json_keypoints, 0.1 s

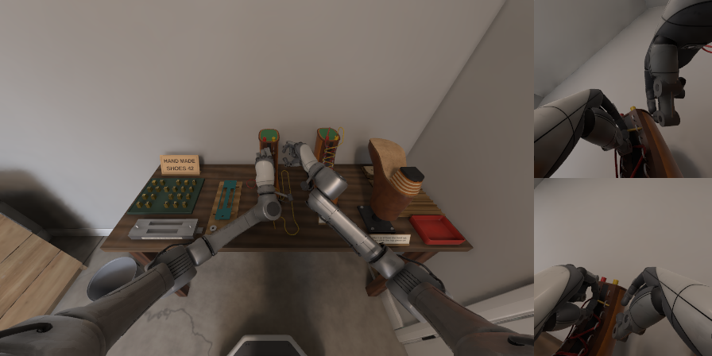R 736 -69 200, 62 61 -50, 58 8 81, 6, tips 17 35 122, 19 67 124, 7 47 80, -11 44 71. L 742 -1 204, 100 4 -6, -5 -12 -99, 0, tips 19 -44 123, 20 -57 125, 7 -47 73, -11 -45 65. Base. Head 0 42. Camera 139 -1 617, 74 0 -67, 0 -100 0
{"right": {"points": [662.4, -142.1, 260.7, 728.7, -70.1, 190.1, 743.7, -68.2, 210.8], "thumb": [17.1, 34.9, 122.2], "index": [18.7, 66.9, 123.6], "middle": [6.7, 46.6, 79.7], "ring": [-10.8, 43.7, 71.2]}, "left": {"points": [622.6, -5.3, 211.1, 741.7, -2.0, 194.1, 742.8, 0.4, 213.9], "thumb": [18.6, -44.4, 123.2], "index": [19.9, -57.0, 124.9], "middle": [7.3, -47.5, 72.7], "ring": [-10.8, -44.6, 65.2]}, "base": [0.0, 0.0, 0.000], "head": [0.000, 0.732]}

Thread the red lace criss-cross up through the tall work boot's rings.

{"right": {"points": [664.4, -140.1, 256.3, 733.7, -67.6, 189.2, 747.5, -65.5, 210.5], "thumb": [17.6, 35.0, 122.3], "index": [18.5, 66.7, 123.9], "middle": [6.6, 46.7, 79.9], "ring": [-10.8, 43.7, 71.3]}, "left": {"points": [629.6, 8.0, 210.1, 747.5, -9.5, 193.0, 749.0, -7.2, 212.8], "thumb": [19.6, -49.6, 121.1], "index": [20.8, -50.9, 121.8], "middle": [7.3, -47.5, 73.8]}, "base": [0.1, 0.0, 0.000]}
